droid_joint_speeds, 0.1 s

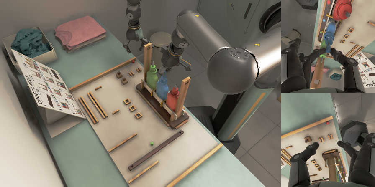R joints 97 32 -119 93 -64 4 -45, 550 -196 155, 1 1 -100, -96 -28 -1, 51, tips 0 -35 145, 23 100 132, 0 34 147, -23 102 129. L joints 104 39 -105 132 -66 -6 48, 426 87 265, 16 -22 -96, 69 72 -5, 8, tips 0 13 144, 23 -78 145, 0 -12 146, -23 -78 145. Torso joints 844. Base. Camera 569 718 949, -3 -60 -80, -100 7 -1

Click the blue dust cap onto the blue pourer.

[0.00, 0.00, 0.00, 0.01, 0.00, 0.00, 0.00, 0.59, 0.000, 0.000, 0.000, 0.000, 0.000, 0.000, 0.000, 0.000, 0.000, 0.000, 0.000, 0.000, 0.02, 0.00, 0.02, 0.00, -0.01, 0.03, 0.01, 0.94, 0.000, 0.067, 0.019, 0.000, 0.000, 0.000, 0.000, -0.091, 0.034, 0.000, 0.000, 0.000, 0.000, 0.000, 0.000, 0.00]
